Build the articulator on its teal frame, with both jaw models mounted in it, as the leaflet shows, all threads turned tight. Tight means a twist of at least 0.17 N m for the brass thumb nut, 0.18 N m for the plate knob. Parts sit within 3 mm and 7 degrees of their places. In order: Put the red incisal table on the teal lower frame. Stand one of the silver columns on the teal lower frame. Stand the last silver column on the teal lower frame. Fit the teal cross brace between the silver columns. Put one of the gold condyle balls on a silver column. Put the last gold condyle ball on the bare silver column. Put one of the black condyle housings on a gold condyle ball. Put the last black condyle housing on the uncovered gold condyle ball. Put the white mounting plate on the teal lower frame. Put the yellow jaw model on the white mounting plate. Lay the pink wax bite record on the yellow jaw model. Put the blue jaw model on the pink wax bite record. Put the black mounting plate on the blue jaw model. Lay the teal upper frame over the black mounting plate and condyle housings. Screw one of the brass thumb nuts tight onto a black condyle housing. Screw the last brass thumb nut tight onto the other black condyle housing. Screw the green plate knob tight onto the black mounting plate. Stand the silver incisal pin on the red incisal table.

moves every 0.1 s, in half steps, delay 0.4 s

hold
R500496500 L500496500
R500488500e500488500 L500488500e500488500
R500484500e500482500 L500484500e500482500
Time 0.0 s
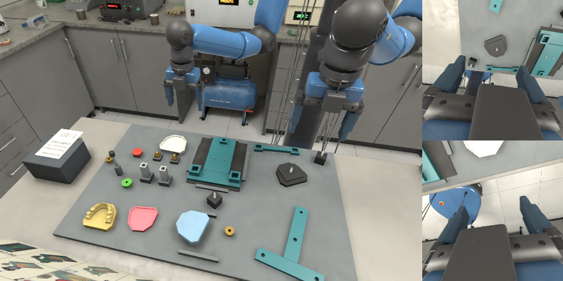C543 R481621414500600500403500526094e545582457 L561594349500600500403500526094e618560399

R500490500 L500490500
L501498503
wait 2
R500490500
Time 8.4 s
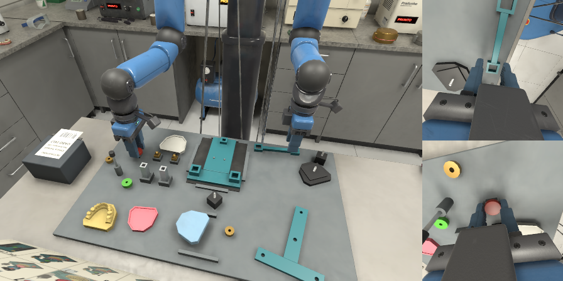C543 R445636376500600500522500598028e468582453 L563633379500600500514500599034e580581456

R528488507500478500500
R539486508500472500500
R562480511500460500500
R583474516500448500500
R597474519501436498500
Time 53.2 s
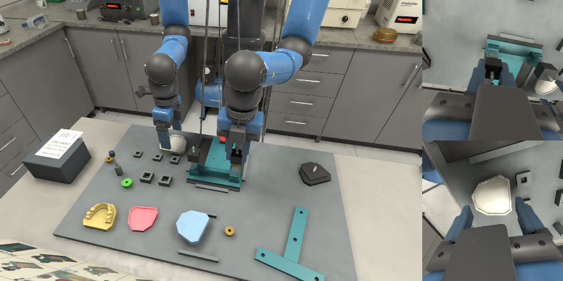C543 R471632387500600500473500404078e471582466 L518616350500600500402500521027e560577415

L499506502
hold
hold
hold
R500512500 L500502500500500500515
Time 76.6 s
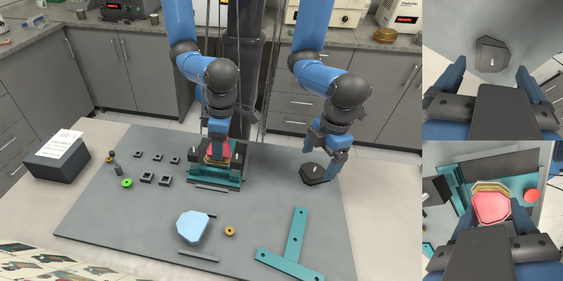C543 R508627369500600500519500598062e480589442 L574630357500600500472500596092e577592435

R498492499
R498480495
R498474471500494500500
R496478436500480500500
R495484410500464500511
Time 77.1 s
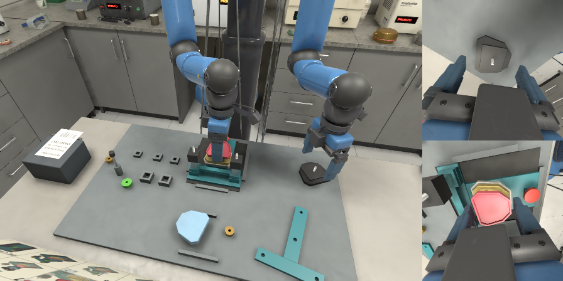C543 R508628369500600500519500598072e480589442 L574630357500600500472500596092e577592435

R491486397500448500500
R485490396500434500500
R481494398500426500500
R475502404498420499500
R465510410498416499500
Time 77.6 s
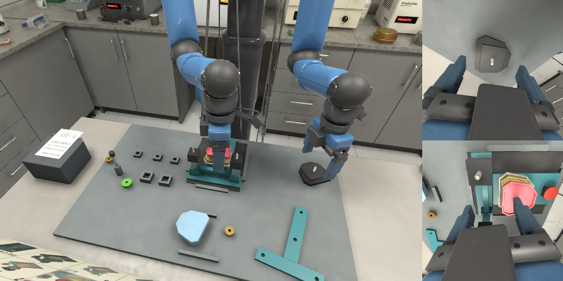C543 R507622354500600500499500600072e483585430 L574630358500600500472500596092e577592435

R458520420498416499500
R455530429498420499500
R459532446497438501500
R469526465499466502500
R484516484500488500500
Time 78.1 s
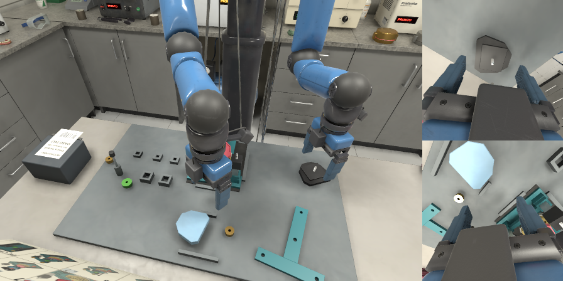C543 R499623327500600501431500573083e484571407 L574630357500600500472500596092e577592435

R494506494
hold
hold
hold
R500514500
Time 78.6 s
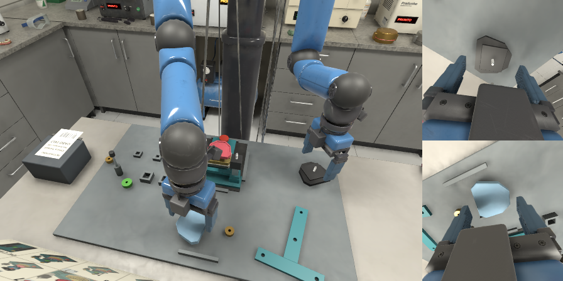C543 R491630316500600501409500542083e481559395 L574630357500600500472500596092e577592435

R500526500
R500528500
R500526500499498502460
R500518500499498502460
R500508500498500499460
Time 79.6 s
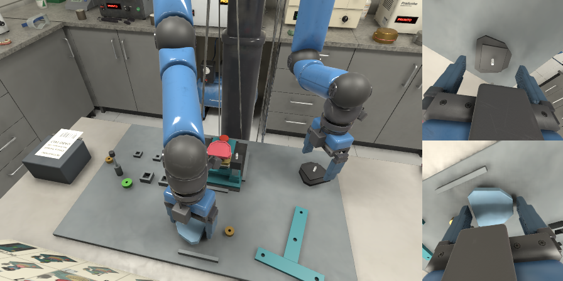C543 R491637316500600500409500541079e481557393 L574630357500600500472500596092e577592435

R500500500500500500490
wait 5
R500494500 L500494500
R500482500e501480498 L500482500e500482500
R500466500e502460496 L500466500e500464500
R500456500e501454498 L499460502e499456502
R501460503e500460500 L501464503e499462502
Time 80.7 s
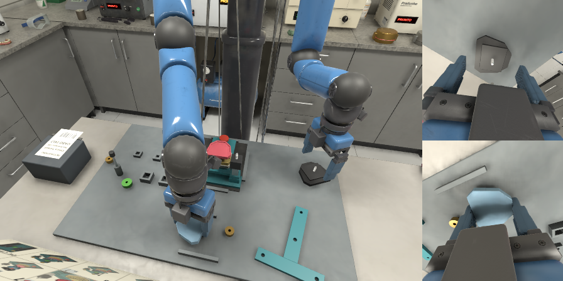C543 R491637316500600500409500541064e481557393 L574630357500600500472500596092e577592435

R501472503e500472500 L501474503e500472500
Re500490500 L500488500
hold
hold
hold
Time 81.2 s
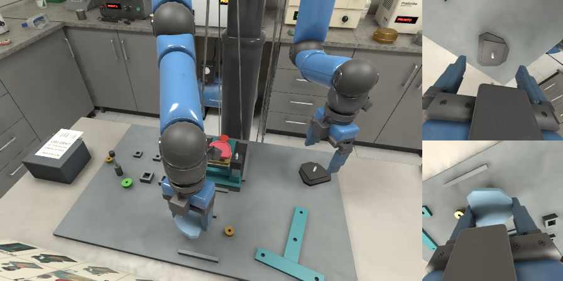C543 R491629316500600500409500541064e481549393 L574622357500600500472500596092e577583435

hold
R505482512498514499500 L501520503
R512468527496528498500 L501540503
R519460545496534498500 L500540504
R522452555496534495500 L499528502498500499500
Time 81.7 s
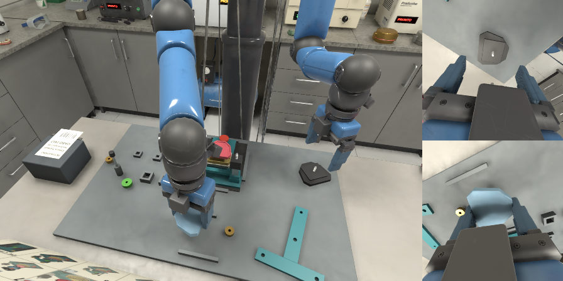C543 R491628316500600500409500541064e481548393 L574620357500600500472500596092e577582435

R524446564496536495500 L499522502
R528444577498542495500
R531448588498550495500 L500502500
R533460598500554496500
R533476605504558497500
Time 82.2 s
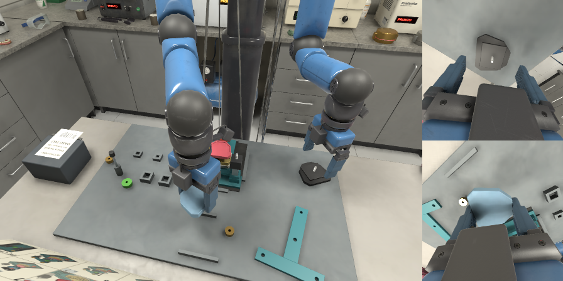C543 R495619325502600496421504562064e481561406 L574628358500600500472500596092e577582437

R532500607506564497500
R530524599507568499500
R524552582510566503500
R517566560510558503500
R509554533506542501500
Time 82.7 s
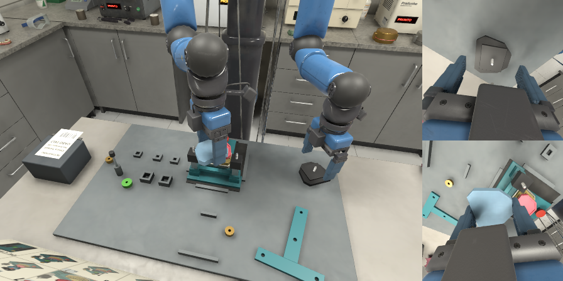C543 R503607349503600493459508591064e481574427 L574630358500600500472500596092e577582437

R504534514504526500500
R503514504502512501500
hold
hold
hold
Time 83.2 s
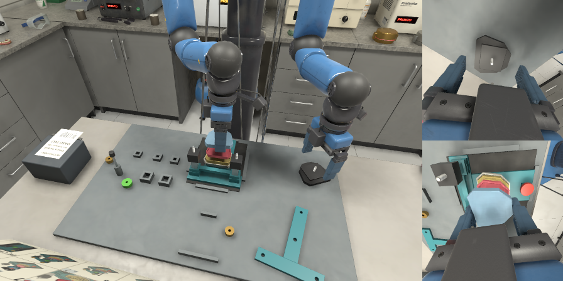C543 R509619369500600499513501599064e480579441 L574630358500600500472500596092e577582437

hold
hold
R499498502
hold
hold
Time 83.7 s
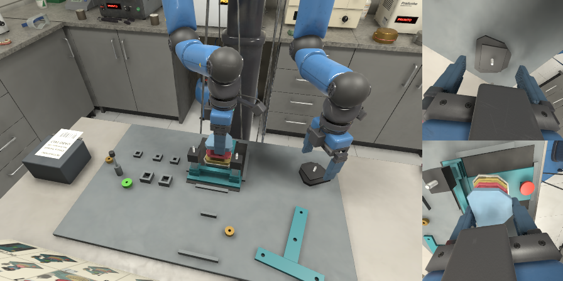C543 R509621369499600500518500598064e480579442 L574630358500600500472500596092e577582437

R500504500
R498508499
R498508499
R500506500
R501504503
R501504503
R500502500
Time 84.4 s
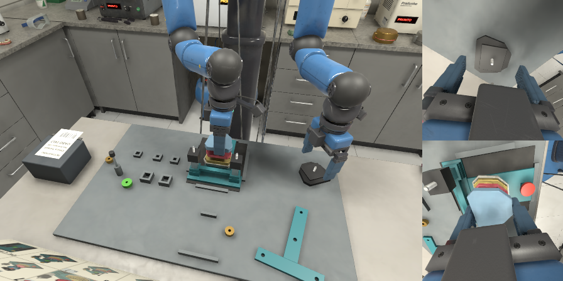C543 R509622369499600500518500598064e480579442 L574630358500600500472500596092e577582437

hold
hold
R500502500500500500511 L500514500
L500530500
L500536500
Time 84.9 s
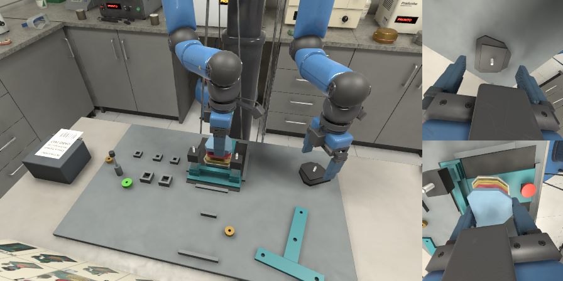C543 R509623369499600500518500598064e480579442 L574630358500600499472500596092e577582437

L500534500
L500526500
L500516500500498500460
L500510500500498500460
L500504500500500500460
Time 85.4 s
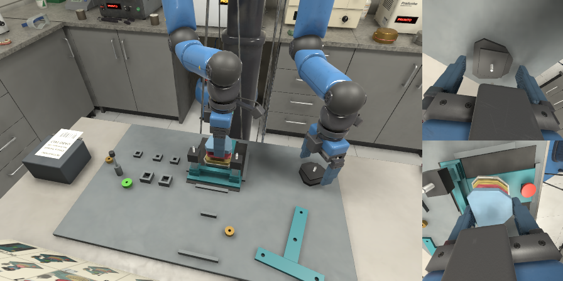C543 R509624369499600500518500598075e480579442 L574636358500600500472500596092e577582437

hold
L500500500
L500500500500500500460
L500500500500500500490
L500500500500500500490
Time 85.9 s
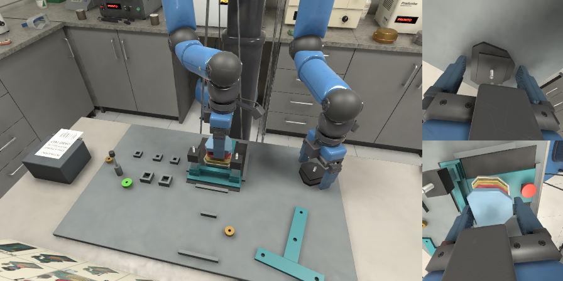C543 R509624369499600500518500598075e480579442 L574640358500600500472500596088e577582438

L500500500500500500490
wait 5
R500488500 L490486501
R498476499 L477468501
R496466495500492500500 L451454505499502502500
R491460488500480500500 L426444510499504502500
R476460473500462500500 L415444517499508502500
R455466457498446499500 L411448521499514502500
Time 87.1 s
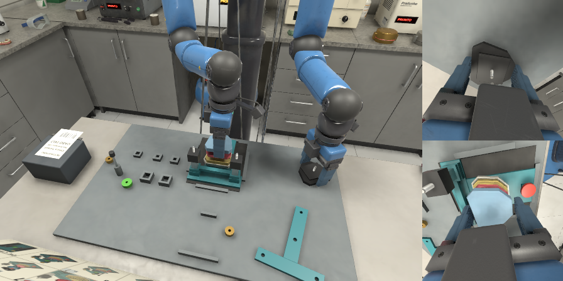C543 R509623369499600500518500598075e480579442 L574639358500600500472500596072e577582438

R433474447498432499500 L410454526499518502500
R415480446499422502465 L409460528499518502500
R403486453498418504500 L406466530500520500500
R394492464498416504500 L403472531502524501500
R389494478499416502500 L400480527502526501500
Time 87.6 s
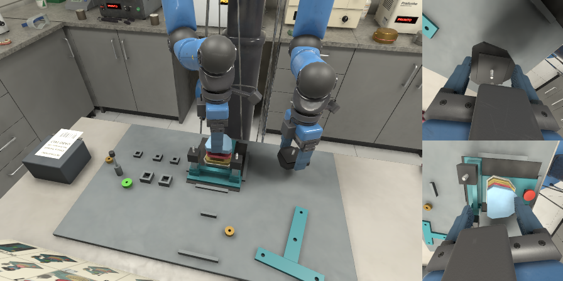C543 R503613363500600499491501600075e480578437 L554625361499600498478502597072e576582437

R388498491499416502500 L401488523503526499500
R388500500499416502500 L404498513503526499500
R389500507499416502500 L411508504503526499500
R390500513500416504500 L434510496501518498500
R390502517500416504500 L461506492500508500500
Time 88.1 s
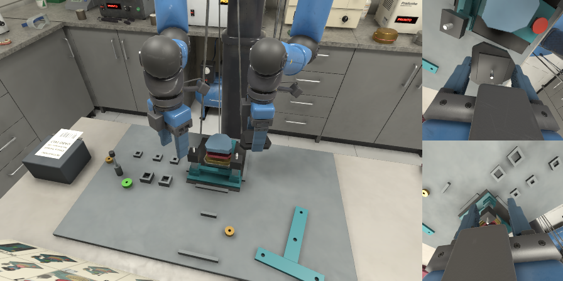C543 R476609352500600498424501564046e473575429 L528616369499600498498502600072e572582433

R391504520501412503500 L483504493
R398506519503412504500
R410518514503412504500 L500498500
R424530509502418501500
R455536503502450501500
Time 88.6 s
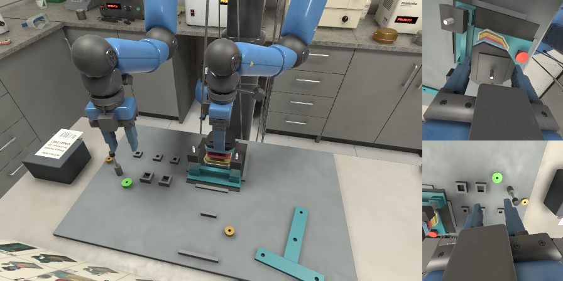C543 R445610354501600498400500490040e463575430 L508618370501600500517500599072e562579425

R482534499501482503500
R497520501
R502506501
R503500499500500500500
hold
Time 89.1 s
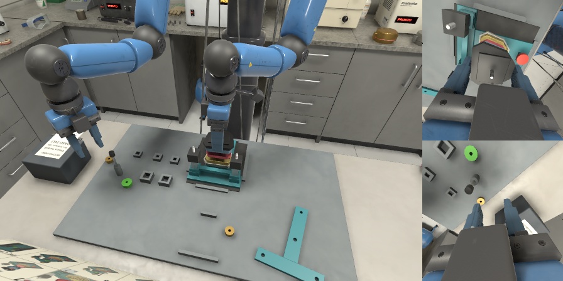C543 R423616357501600500431501427040e455573429 L508618369500600500517500599072e561579425

R500498500
L499502502
L501504503500502500500
L502504501
L502504501
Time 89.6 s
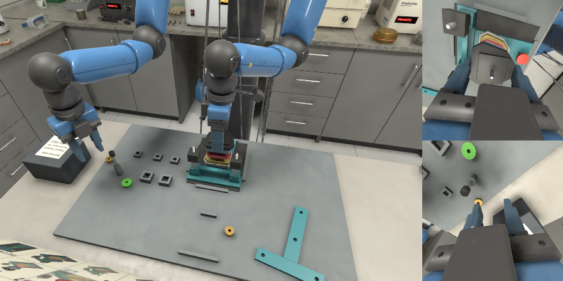C543 R422619357500600500433500426040e455574429 L508618369500600500517500599072e561579425

L500506500
L500506500
L500504500
hold
hold
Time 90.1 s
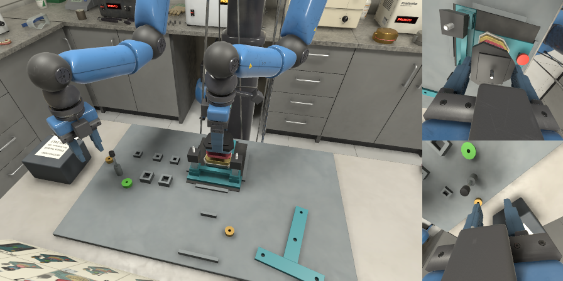C543 R422619357500600500433500426040e455574429 L508619370500600500518500598072e562579425

L502502501500500500510
hold
hold
hold
L500490500500498500500
L498472499500494500500
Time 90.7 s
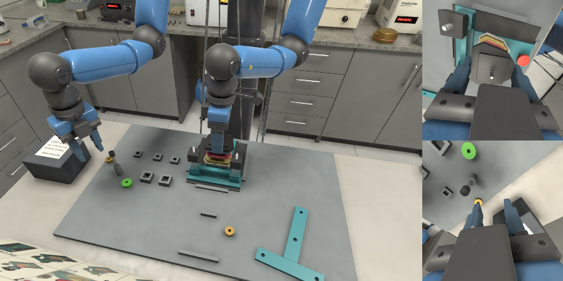C543 R422619357500600500433500426040e455574429 L508620370500600500518500598072e562580426

L500454479496478503500
L503442445489452508500
L511448417485436510470
L523466401489432512500
L535490396493436512500
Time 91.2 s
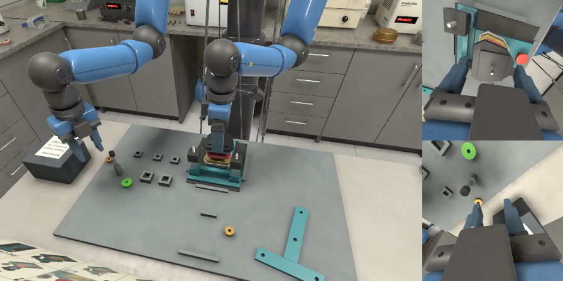C543 R422619357500600500433500426040e455574429 L508616369500600499513501599082e561579425

L543508398495442509500
L549522404499446506500
L554534406502450505500
L555540412504454505500
L559544418505458503500
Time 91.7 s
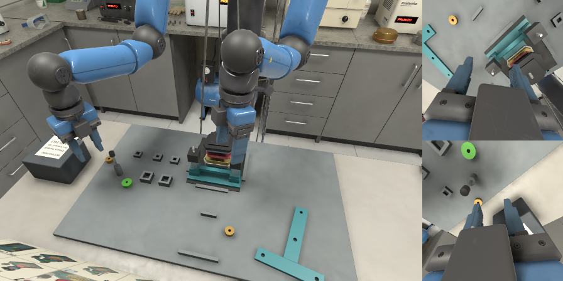C543 R422619357500600500433500426040e455574429 L514607344494599488456508589061e559577415

L563550423506460501500
L566552427509462500500
L567552432511470497500
L568552439510480494500
L555546455509488496500
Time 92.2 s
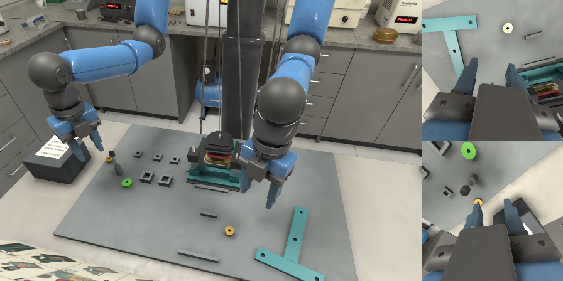C543 R422619357500600500433500426040e455574429 L529618320495599490420502561052e560571401

L532536474506496497500
L516522491504500497500
L505508498501502498500
hold
L499498502
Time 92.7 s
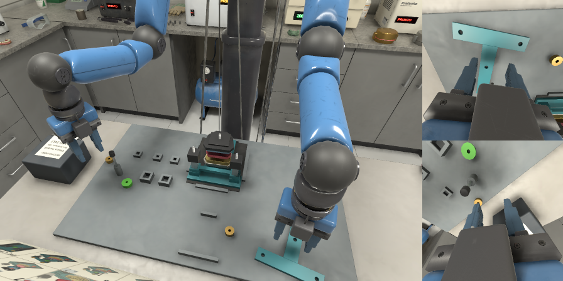C543 R422619357500600500433500426040e455574429 L546631304499600499409499542052e563560383

hold
L500508500
L499520502
L499526502
L500526500
